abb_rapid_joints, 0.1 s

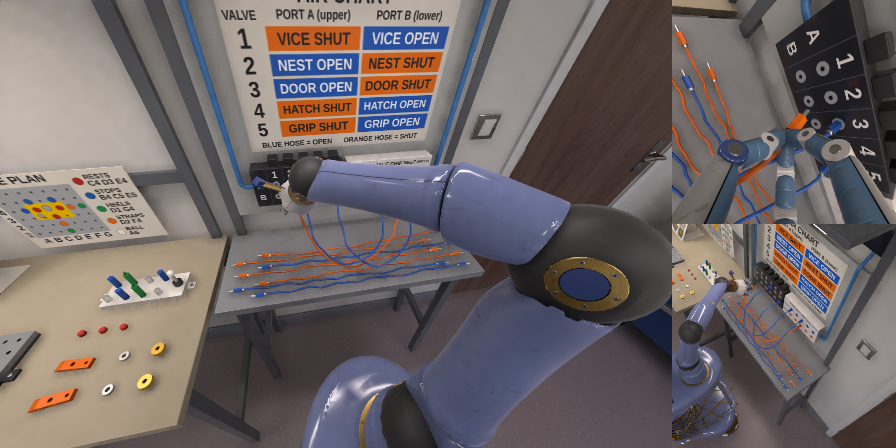R joints -100 -19 -64 113 -53 38 108, 539 161 258, 72 16 -67, 53 -76 38, 1, tips 0 -6 148, 7 5 147, -8 6 148. Torso joints 424. Base. Head -10 41. Camera 23 137 617, 74 -13 -66, -18 -98 0
MoveAbsJ [-99.8,-18.7,-63.8,112.7,-52.6,37.7,108.2], vmax, fine, tool0;
g_MoveTo 0.8;
Set_thumb [0.0,-6.5,147.8];
Set_index [6.6,5.5,147.4];
Set_middle [-7.7,6.5,148.2];
Set_torso [424.5];
Set_base [0.0,0.0,0.0];
Set_head [-10.1,41.1];

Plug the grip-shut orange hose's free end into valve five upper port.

MoveAbsJ [-94.5,-22.8,-59.9,111.4,-55.5,43.3,109.0], vmax, fine, tool0;
g_MoveTo 1.4;
Set_thumb [0.0,7.2,140.5];
Set_index [6.5,3.9,147.0];
Set_middle [9.9,-5.2,136.3];
Set_base [0.2,0.0,0.0];
